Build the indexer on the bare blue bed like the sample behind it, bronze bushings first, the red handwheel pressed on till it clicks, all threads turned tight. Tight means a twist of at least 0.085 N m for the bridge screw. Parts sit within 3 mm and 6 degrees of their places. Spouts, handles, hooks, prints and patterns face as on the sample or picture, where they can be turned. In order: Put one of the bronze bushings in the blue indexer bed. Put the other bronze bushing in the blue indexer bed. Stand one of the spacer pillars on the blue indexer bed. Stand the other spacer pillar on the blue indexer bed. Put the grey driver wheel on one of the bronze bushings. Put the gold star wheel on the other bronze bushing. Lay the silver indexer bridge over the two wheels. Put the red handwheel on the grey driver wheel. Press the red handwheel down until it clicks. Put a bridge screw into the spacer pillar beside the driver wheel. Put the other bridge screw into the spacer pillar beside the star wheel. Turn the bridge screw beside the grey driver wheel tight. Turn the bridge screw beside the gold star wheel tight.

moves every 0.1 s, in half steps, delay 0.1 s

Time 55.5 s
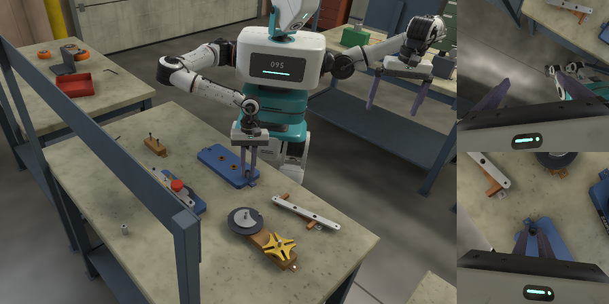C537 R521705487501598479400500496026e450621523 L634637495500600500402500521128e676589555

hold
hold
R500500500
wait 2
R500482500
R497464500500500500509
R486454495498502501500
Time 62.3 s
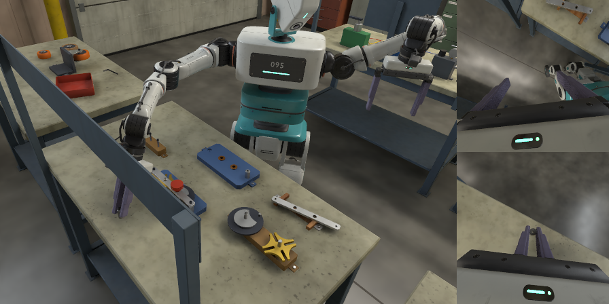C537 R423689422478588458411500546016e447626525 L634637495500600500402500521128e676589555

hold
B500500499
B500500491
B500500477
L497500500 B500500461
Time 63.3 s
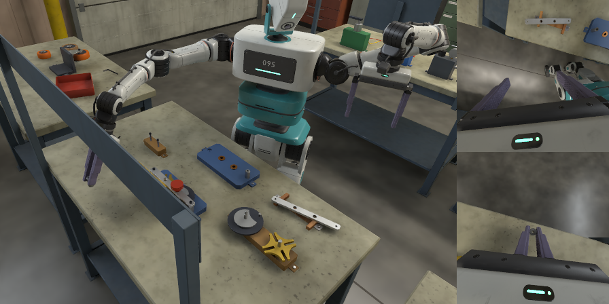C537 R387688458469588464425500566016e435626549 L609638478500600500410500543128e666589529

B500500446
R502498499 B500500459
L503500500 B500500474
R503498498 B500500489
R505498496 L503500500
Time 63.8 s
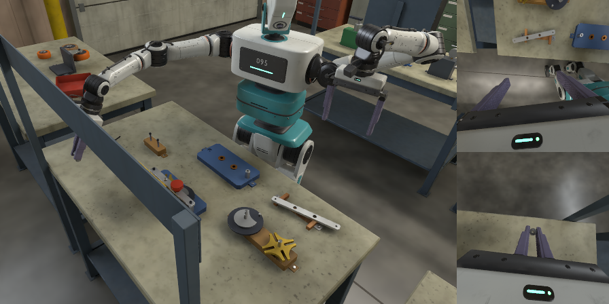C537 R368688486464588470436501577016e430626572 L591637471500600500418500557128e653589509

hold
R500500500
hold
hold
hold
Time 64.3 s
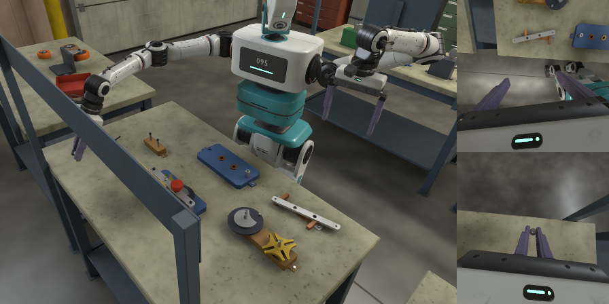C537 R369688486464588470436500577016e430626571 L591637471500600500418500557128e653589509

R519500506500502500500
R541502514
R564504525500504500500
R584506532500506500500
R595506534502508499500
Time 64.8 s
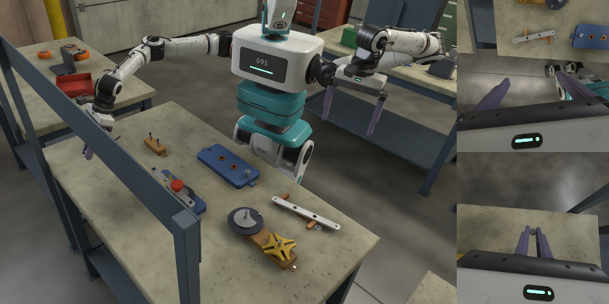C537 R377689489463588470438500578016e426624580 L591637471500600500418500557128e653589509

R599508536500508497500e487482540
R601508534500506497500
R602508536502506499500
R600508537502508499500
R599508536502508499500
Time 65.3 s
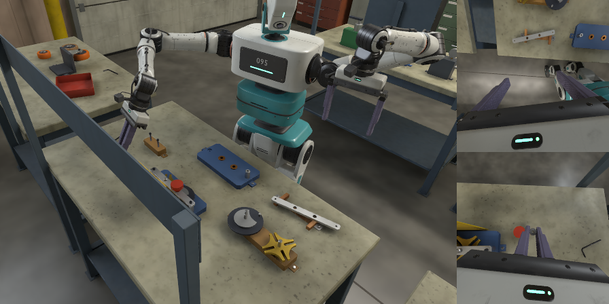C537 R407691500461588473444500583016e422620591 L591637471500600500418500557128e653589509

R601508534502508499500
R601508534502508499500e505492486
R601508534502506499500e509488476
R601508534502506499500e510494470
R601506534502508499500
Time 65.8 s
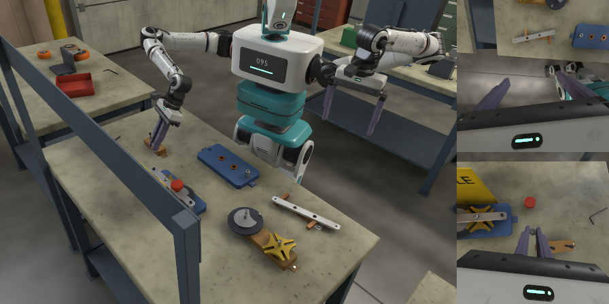C537 R432693509459588475449500586016e423619589 L591637471500600500418500557128e653589509

R599508536502508499500
R599508536502508499500
R599508536502508499500
R600508533502508499500
R598508534502508499500
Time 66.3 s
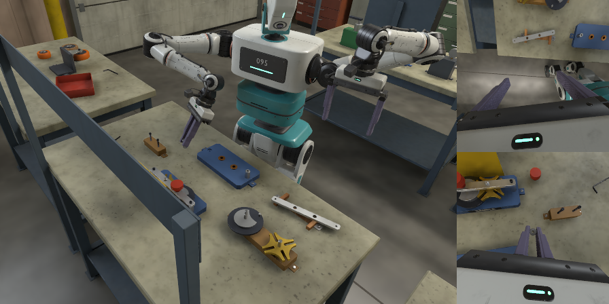C537 R462695520458588479456500590016e428620576 L591637471500600500418500557128e653589509

R592510533500506500500e547502430
R582514529500506500500e557482432
R553520518e542488453
R526522508502504499500e522504476
R508516504
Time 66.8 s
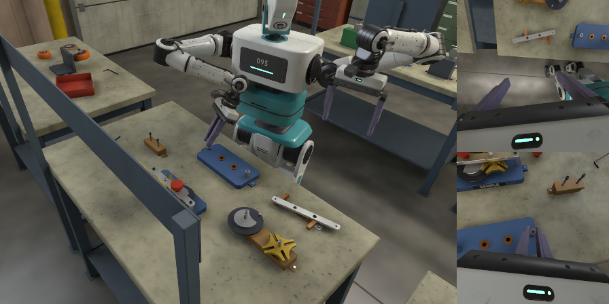C537 R482698527456588481461500592016e441619558 L592638471500600500418500557128e653589509

hold
hold
hold
R500502500
R500506500
R500510500
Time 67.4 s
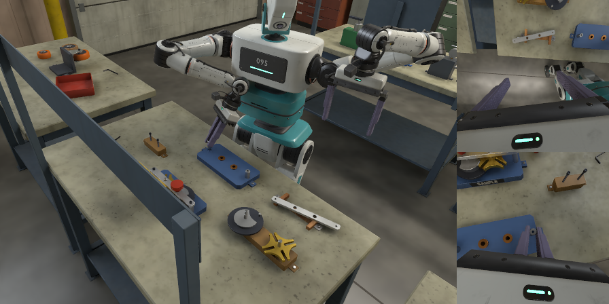C537 R483701527457588482462500592016e442620557 L591637471500600500418500557128e653589509

R500512500
R502510499
R502510499
R500510500
R500510500
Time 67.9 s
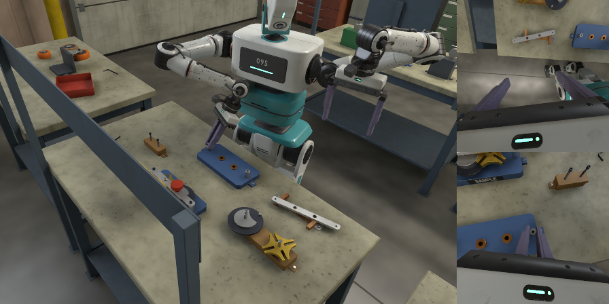C537 R483703527456588482462500592016e443622556 L591637471500600500418500557128e653589509

R500508500
hold
hold
R500500500500500500510
hold
hold
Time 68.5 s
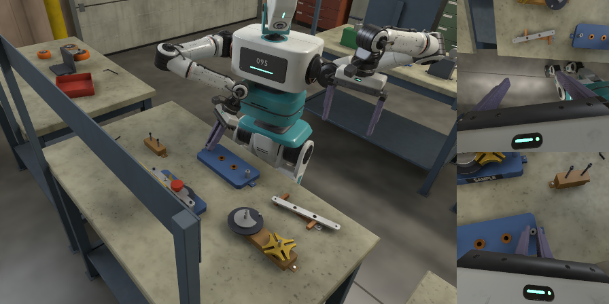C537 R483705527456588482462500592020e443623556 L591637471500600500418500557128e653589509

hold
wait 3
L500502497501498502500
L504504492502496506500
L505508486503494510500
L507514482504492512500e515528496
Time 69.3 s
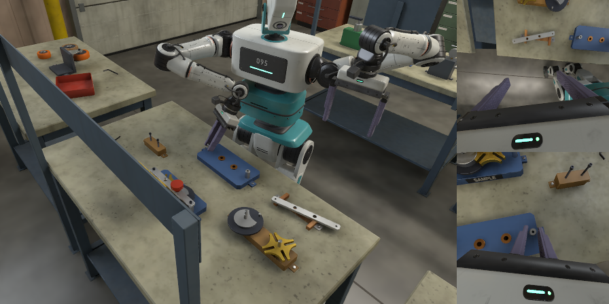C537 R483705527456588482462500592026e443623556 L592638470497600501417497555128e654591509

L506518478506488515500e516534495
L504522472507486520500e518546491
L503530468508486521500
L499538466511486522500
L491544464512486523500
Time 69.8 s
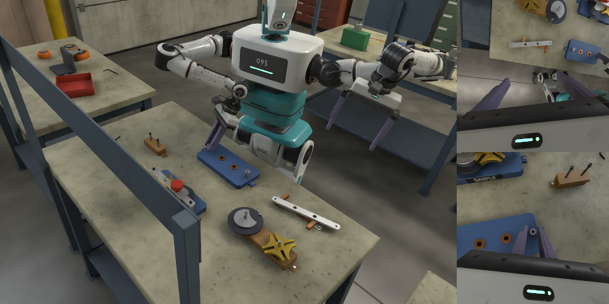C537 R483705527456588482462500592026e443623556 L593644463481598506413480546128e659602507

L482552463515488524500e503574470
L472558463517490522500e493582460
R500500500 L460564463517494520500e482578456
L445568466518496517500e471574454
Re501498502 L430570473518498514500e460568450
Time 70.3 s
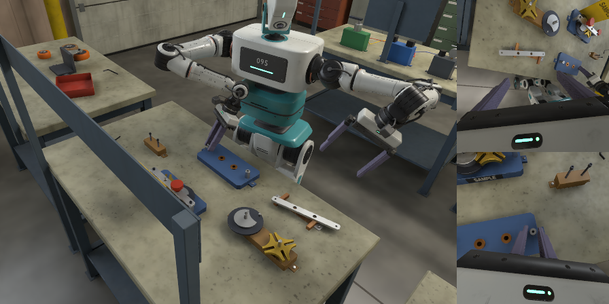C537 R483705527456588482462500592026e443623556 L585660452457588519417453531128e658623497

L418568477516502511500e449556446
L406562481512508506500e438546444
L400560487510510500500e427536442
L397554492506512495500e419524446
L395548496501514492500e410514447
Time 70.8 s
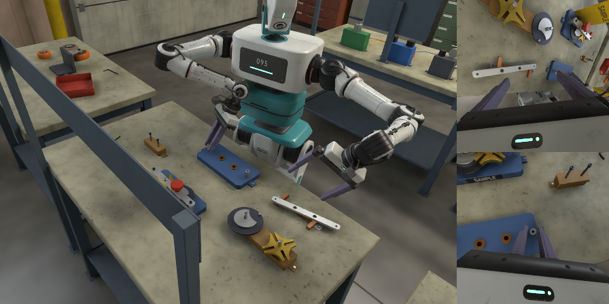C537 R483705527456588482462500592026e443623556 L560678447454582534422444528128e642638482

L399542498497516490500e410498453
L405534496492516486500e410482460
L415524494487514482500e409470466
L426516491483512480500e414468475
L436510485480512480500e417464482
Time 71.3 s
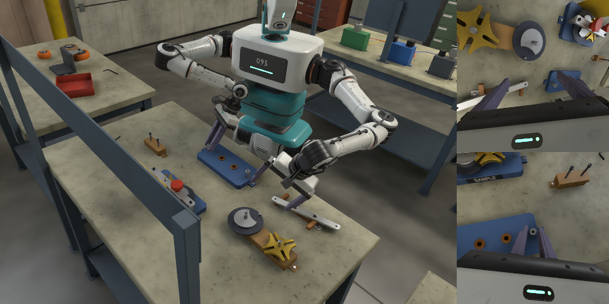C537 R483705527456588482462500592026e443623556 L534688446471589535420457543128e615636469

L446502481478512481500e423454488
L455494476475510484500e434450495
L465488474475508484500e443456500
L473484470476506485500e448454504
L478484471478504487500e454460505
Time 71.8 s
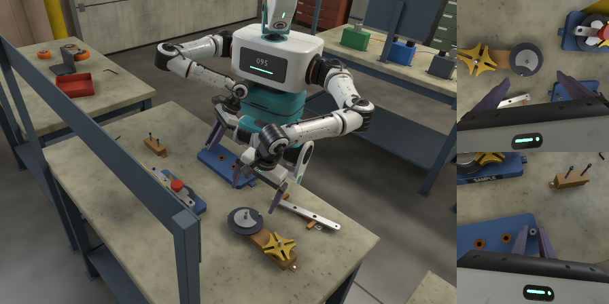C537 R483705527456588482462500592026e443623556 L521687440490598516420483557128e594624466

L484482475479504488500e462466506
L487482480483502490500e470472507
L490484483488502494500e480478507
L494490489493502498500
L499496496497500500500
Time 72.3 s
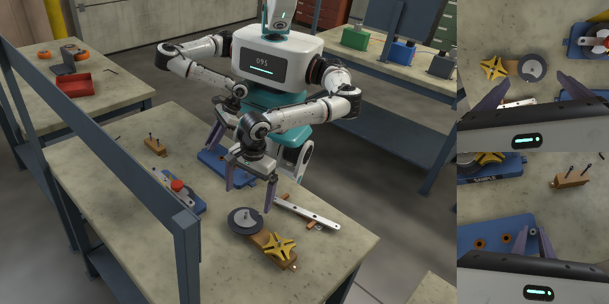C537 R483705527456588482462500592026e443622556 L517682433500600501421499561128e584615467

hold
hold
R500498500 L500502500500500500460
R500484500 L500514500500500500460
R500468500499502498500 L499526498500500500460
R495460504501512494500 L499532498
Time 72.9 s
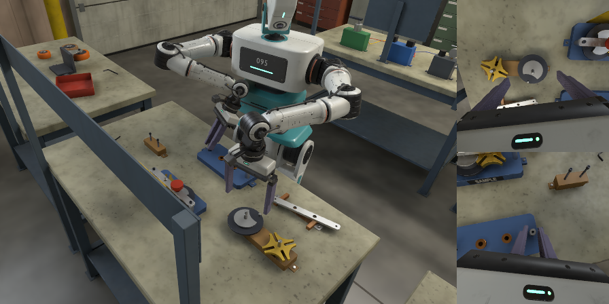C537 R483703527456588482462500592026e443622556 L517683433500600500421500561128e584615467

R484458512503524490500 L500532500
R458462524503534488500 L500532500499500498460
R432468533504540485500 L500532500499500498460
R419474538504544482500 L497530500498500501460
R417476540501546482500 L500530500498500501478
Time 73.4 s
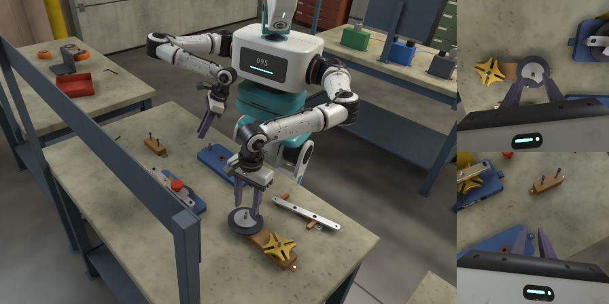C537 R472692533464593496490501599026e433617569 L517693433500600500421501561041e584620467

R417478540500548483500 L500530500500500500500
R417478540498548481500 L500528500
R416478538497548482500 L500526500
R416476535495548484500 L500522500
R418476534494548485500 L500512500
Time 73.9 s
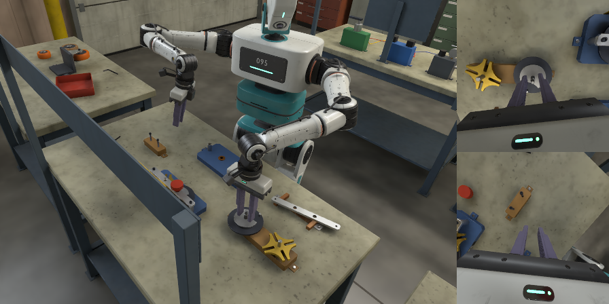C537 R449686544483598506535500594026e420619600 L517701433500600500421500561030e584624467

R420478533492546486500e498506594 L500504500500500500470
R426486531490542487500e504506582
R438496524490540490500e506508565
R464506515492530493500
R486512505496518495500
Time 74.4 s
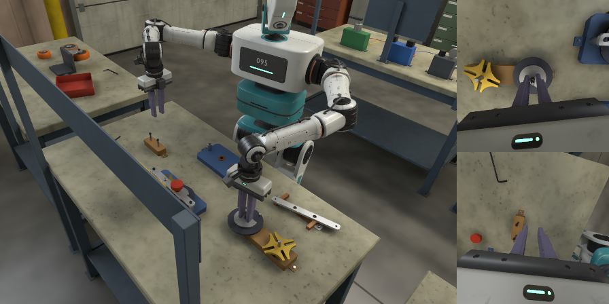C537 R429682552499600501570500571026e420621624 L517702433500600499421501561012e583625467

R497510500
hold
hold
hold
L500486500e498484501
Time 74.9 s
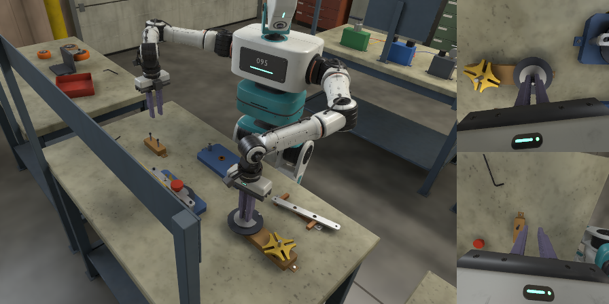C537 R428684552500600500574500568026e420622626 L517702433500600500421500561012e583625466

L500474500e501480502
L500462500
L498462501500502500500
L500458503500510500500
L499458508500518500500
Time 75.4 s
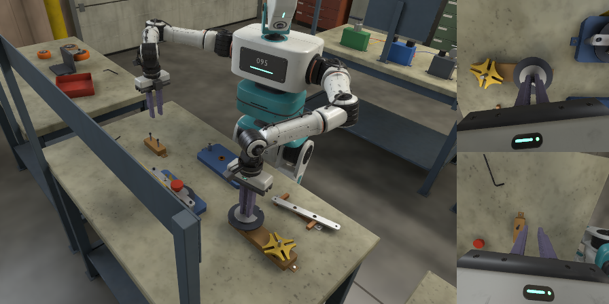C537 R428683552500600500573500568026e420622626 L517695433501600500422500562012e584621467

L497462522498526501500
L496466541500532500500
L491472562500536500500
L489484578500536500500
L490494587502536499500e511486502
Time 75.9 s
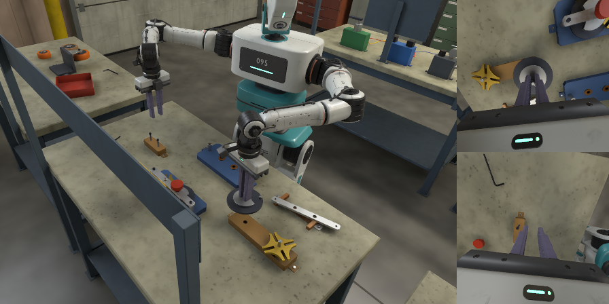C537 R428684552500600500573500568026e420622626 L515688444500600499443501582012e587617467

L490498587503536500500
L489500586503536500500
L490500583500536500500
L489502586500536500500
L489502586502536499500
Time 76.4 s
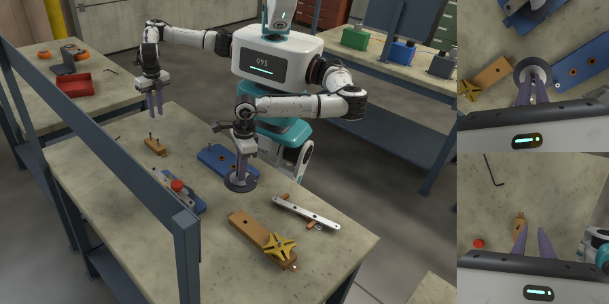C537 R428684552500600500573500568026e420622626 L513688467500600499474501597012e588616467

L491500584502536499500e478494504
L491500584500536500500e476492505
L489502588500536500500e468494507
L489502588502534499500e463496508
L491506574503532500500e468502507
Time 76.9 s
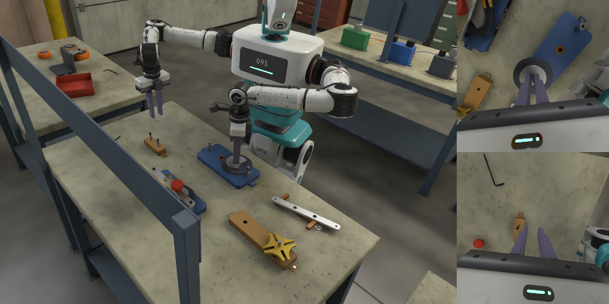C537 R428683552500600500573500568026e420622626 L509690491500600499509501600012e581615468

L494512555501530502500e472508506
L497514530500522500500e482508503
L500512510502512499500e491508502
L501504502e500502500
L500498500e498498501
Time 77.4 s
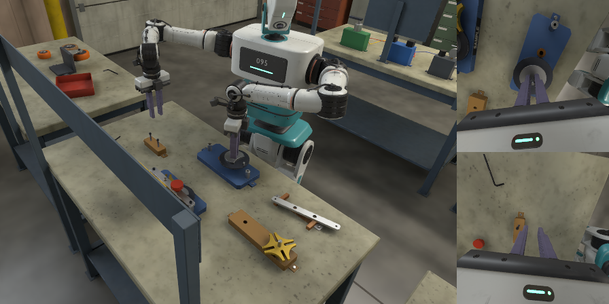C537 R428684552500600500573500568026e420622626 L508694502500600500529500596012e575617469

Le498496501
hold
hold
L500500500
L500504500500502500500
L500506500
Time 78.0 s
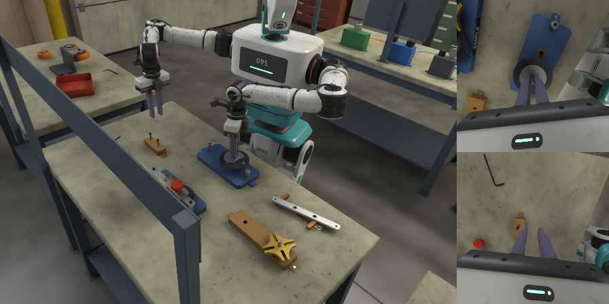C537 R428684552500600500573500568026e420622626 L508695502500600500529500596012e575617469

L500506500
L500506500
L500506500
L500506500
L500506500
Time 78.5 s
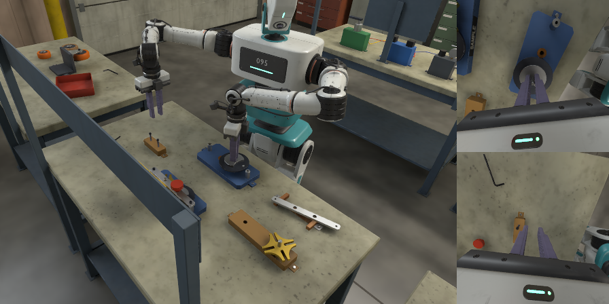C537 R428684552500600500573500568026e420622626 L508697501501600500530500595012e575618469

L500506500
L500506500
L500504500
L500504500
L500506500
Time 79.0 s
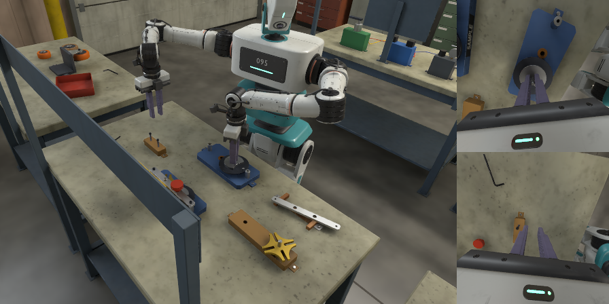C537 R428684552500600500573500568026e420622626 L508700501501600500530500595012e574620469

L500504500
L500500500
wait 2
L500504500500500500510
L500502500500500500509
hold
L500500500500500500500
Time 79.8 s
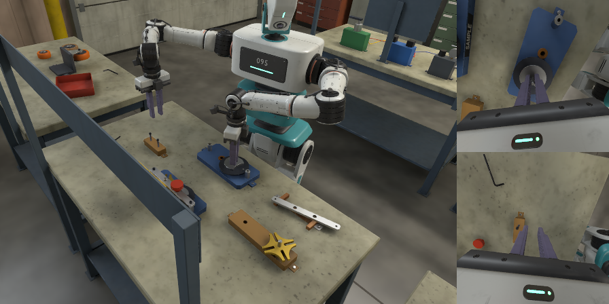C537 R428684552500600500573500568026e420622626 L508702501500600500530500595012e574621469

hold
hold
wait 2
L500484500
L500464500
L500454500500498500500
